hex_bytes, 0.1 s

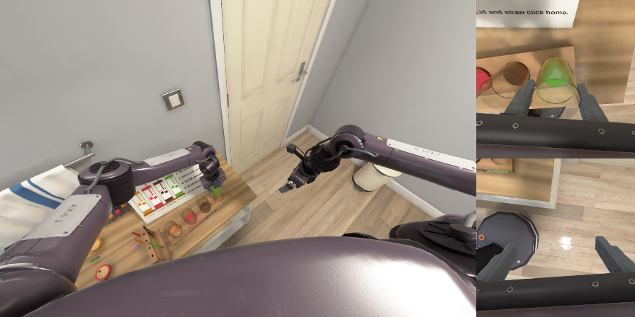R 210 580 302, -20 97 16, 64 0 77, 110. L -115 746 346, 0 100 1, 88 0 48, 57. Base. Camera 886, 0 82 58, 100 0 0

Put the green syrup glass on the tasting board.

8008008008008008000007F27FE8108008008008CE800800800
